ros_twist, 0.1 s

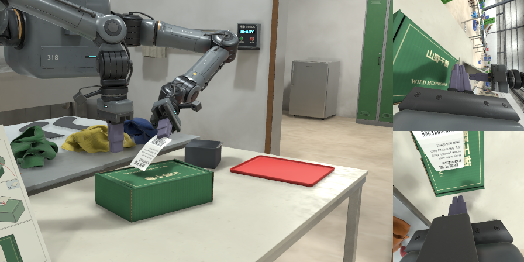R 518 -110 172, 0 4 -100, 100 -2 0, 1. L 505 48 181, 67 -64 -38, -3 -54 84, 0. Base. Camera 1584 -776 465, -74 65 -19, 65 76 3

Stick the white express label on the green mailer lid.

right_twist: {linear: {x: 0.000, y: 0.000, z: 0.000}, angular: {x: 0.00, y: 0.00, z: 0.00}}
right_gripper: {position: 0.005}
left_twist: {linear: {x: 0.020, y: -0.082, z: -0.001}, angular: {x: -0.07, y: 0.05, z: 0.14}}
left_gripper: {position: 0.000}
cmd_vel: {linear: {x: 0.000, y: 0.000}, angular: {z: 0.00}}
